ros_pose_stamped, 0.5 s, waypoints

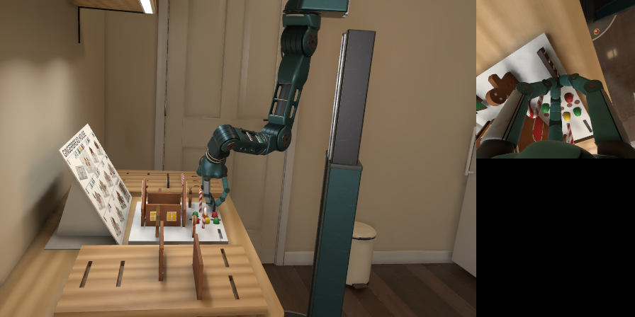R 308 235 50, -5 -6 -100, -74 67 0, 3, tips 0 -6 152, 14 8 152, -6 4 152. Base. Camera 64 1557 513, 12 -97 -22, -99 -14 7
pose: {position: {x: 0.3077, y: 0.2349, z: 0.0500}, orientation: {x: 0.407, y: -0.913, z: 0.017, w: 0.034}}
gripper: {position: 0.0032}
thumb: {thumb_x: 0.0000, thumb_y: -0.0061, thumb_z: 0.1521}
index: {index_x: 0.0143, index_y: 0.0082, index_z: 0.1523}
middle: {middle_x: -0.0062, middle_y: 0.0036, middle_z: 0.1516}
base: {forward: 0.0000, left: 0.0000, turn_left: 0.000}

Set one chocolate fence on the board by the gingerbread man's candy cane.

pose: {position: {x: 0.3076, y: 0.2348, z: 0.0502}, orientation: {x: 0.407, y: -0.913, z: 0.016, w: 0.034}}
gripper: {position: 0.0151}
thumb: {thumb_x: 0.0000, thumb_y: -0.0148, thumb_z: 0.1520}
index: {index_x: 0.0211, index_y: 0.0121, index_z: 0.1524}
middle: {middle_x: -0.0130, middle_y: 0.0076, middle_z: 0.1516}
